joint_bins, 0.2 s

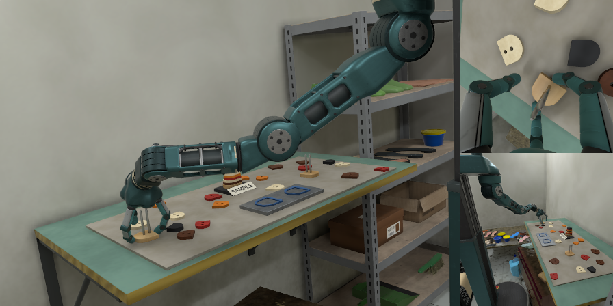R joints -55 51 41 -57 -64 -108, 551 437 31, 37 -3 -93, -92 7 -37, 63, tips 0 -39 153, 35 20 152, -34 20 153. Torso joints 693. Base. Camera -428 906 409, 77 -61 -20, -64 -76 -11

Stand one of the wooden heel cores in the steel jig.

128 127 129 128 128 127 75 128 132 127 123 125 127 134 125 127 128 128 128 128
